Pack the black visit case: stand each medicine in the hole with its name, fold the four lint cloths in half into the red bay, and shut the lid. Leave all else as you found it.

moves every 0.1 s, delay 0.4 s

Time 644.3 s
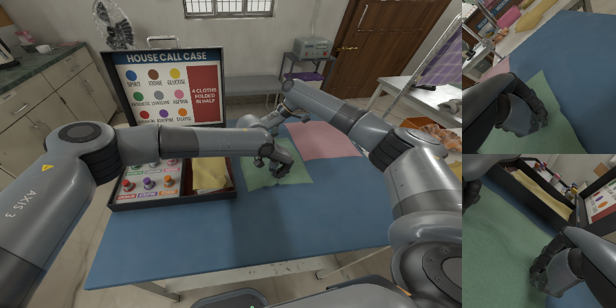C546 R536622386498600498401498487000t517536622i523547623m506547623r487540559e588564311 L540621344501600500401501488000t517458623i524448624m506452624r487460561e439553303 E489546

hold
R500501501r500501499 Lr500499499
hold
Lr500499499
hold
R500498501t501512496i499492497m500496498r500500501 L501499499t502485494i500506498m500506496r500500501
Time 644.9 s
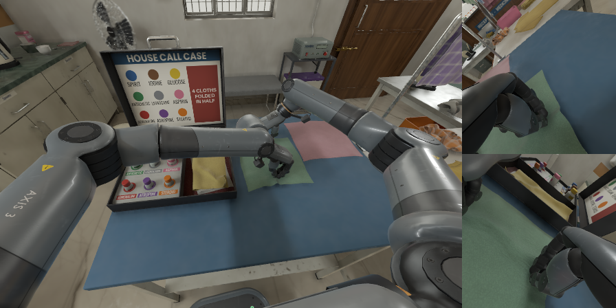C546 R536622386498600498401498487000t517536622i523547623m506547623r486542557e588564311 L540621344501600500401501488000t517458623i524448624m506453624r487458557e439553303 E489546

R499492501501500499500t503521491i499487494m500492495 L503493498t503476489i499510496m500510494
R499490501t503524489i499485493m500491494 L504491498500500501500t504473487i499512495m500512493
R500494500m500492495 L502494499i499513494
L500498500m500511493r500499499
Rt504523490i499488494m500494496
Ri499490494r500500499 Lm500508493
hold
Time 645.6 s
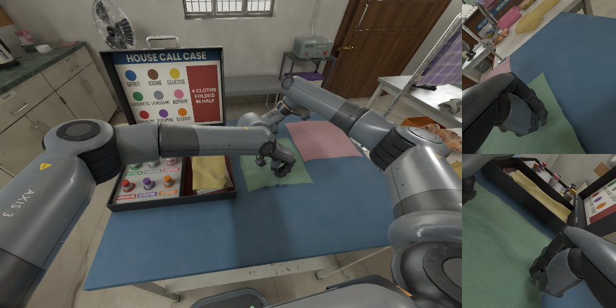C546 R535619386499600498401499487000t516538621i523547624m506544621r486543557e588563311 L541619343501600500401501488000t517455622i524447624m506454623r487458557e439552302 E489546

R500498500t503517493i500494496m500498498r500500501 L500498499t503481491i499509496m500503496r500501501
R500495500t501494501i501514502m500518504r500499504 L500496500t500507500i501489501m500483503r500502504
R500495500t499468503i503536503m500540505r500497507 L500495500t499534502i503469502m500461504r500502507
R500497500t498461503i504539502m500543503r500499506 Lt498543502i503465501m500459503
Rt499466501i503527500r500500506 Lt499539500r500500506
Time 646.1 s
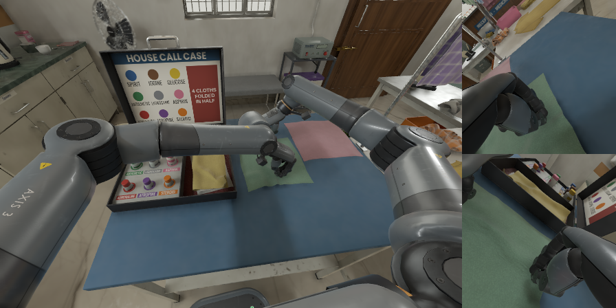C546 R536619386499600498401499487000t516540621i524548624m506545621r486543556e588563311 L541618344500600500401500488000t517454622i524446624m506454622r486457556e439552303 E489546

Ri501515498m500514498r500500504 Lt500521499i501486499m500486499r500501504
Rt501493499 Li501494499m500494499
Lm500497499
R499501500t501500500i500500499 L500502500
R499504500 L500504500t501499500
